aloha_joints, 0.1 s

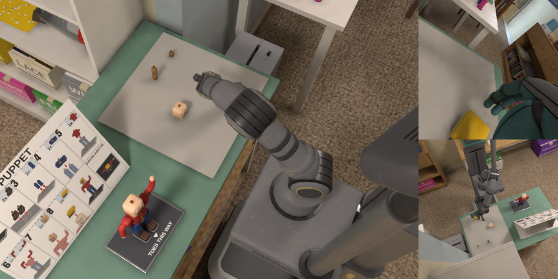R joints -19 37 -42 116 -19 44 114, 361 -216 42, 0 0 -100, -48 -88 0, 58, tips 13 4 104, 18 74 105, 3 75 105. Torso joints 568. Base. Camera 124 475 1198, 18 -41 -89, -88 -47 3
[-0.327, 0.638, -0.742, 2.030, -0.324, 0.761, 1.993, 0.71, 0.013, 0.004, 0.104, 0.018, 0.074, 0.105, 0.003, 0.075, 0.105, 0.568, 0.000, 0.000, 0.000]

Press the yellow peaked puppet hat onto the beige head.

[-0.309, 0.690, -0.718, 2.022, -0.305, 0.721, 2.006, 0.71, 0.013, 0.005, 0.104, 0.018, 0.074, 0.105, 0.003, 0.075, 0.105, 0.568, 0.000, 0.000, 0.000]
